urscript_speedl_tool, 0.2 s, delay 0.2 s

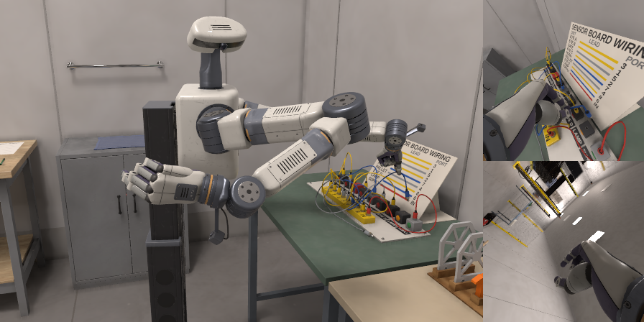R -209 257 774, -80 -25 55, -55 -8 -83, 12, tips 15 28 125, 15 66 125, 6 44 74, -10 40 66, -22 39 59. L 601 495 1521, 34 94 5, 15 0 -99, 0, tips 17 -40 125, 20 -52 126, 6 -45 63, -10 -43 56, -22 -41 51. Base. Camera 710, 0 29 96, 100 0 0

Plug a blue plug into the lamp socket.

speedl(in_tool([0.000, 0.000, 0.000, 0.00, 0.00, 0.00]), a=5) # right
rq_move(222) # right
set_thumb([0.000, 0.000, 0.000]) # right
set_index([0.000, 0.000, 0.000]) # right
set_middle([0.000, 0.000, 0.000]) # right
set_ring([0.000, 0.000, 0.000]) # right
set_little([0.000, 0.000, 0.000]) # right
speedl(in_tool([0.000, 0.000, 0.000, 0.00, 0.00, 0.00]), a=5) # left
rq_move(255) # left
set_thumb([0.000, 0.000, 0.000]) # left
set_index([0.000, 0.000, 0.000]) # left
set_middle([0.000, 0.000, 0.000]) # left
set_ring([0.000, 0.000, 0.000]) # left
set_little([0.000, 0.000, 0.000]) # left
set_base([0.000, 0.000, 0.00])
